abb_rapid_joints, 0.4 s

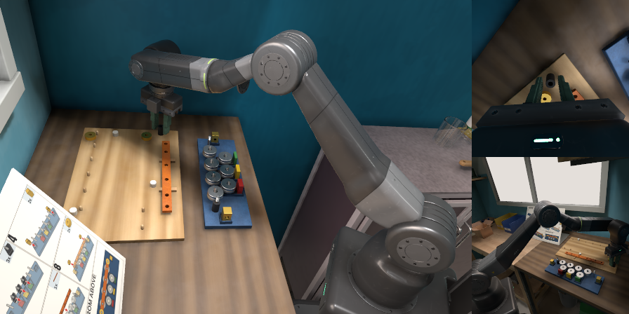R joints 8 65 39 0 76 -93, 752 -168 888, 0 0 -100, -100 9 0, 29. Torso joints 443. Base. Camera 335 555 1509, 18 -75 -64, -92 -36 17
MoveAbsJ [8.4,65.4,38.6,0.0,75.9,-93.2], vmax, fine, tool0;
g_MoveTo 29.5;
Set_torso [443.4];
Set_base [0.0,0.0,0.0];

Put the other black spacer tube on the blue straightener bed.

MoveAbsJ [8.4,65.4,38.6,0.1,76.0,-93.2], vmax, fine, tool0;
g_MoveTo 0.5;
Set_base [0.0,-0.1,0.0];
